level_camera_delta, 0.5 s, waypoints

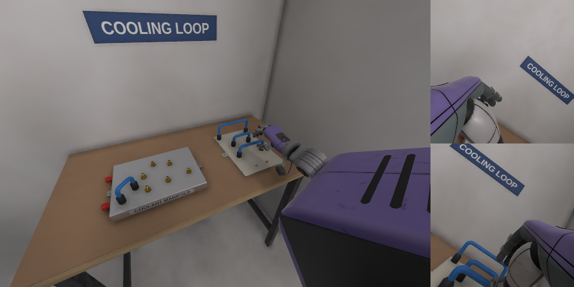R 171 360 526, -32 66 68, -28 -75 60, 27, tips 15 26 124, 21 67 126, 4 68 126, -13 69 122. L -308 136 145, 65 25 72, 72 10 -69, 96, tips 15 12 123, 21 -106 124, 4 -106 125, -13 -107 122. Camera 459, 0 58 81, 100 0 0

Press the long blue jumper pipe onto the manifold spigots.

R498508505500501500499t500501500i500500500m500500500r500500500 L500500500
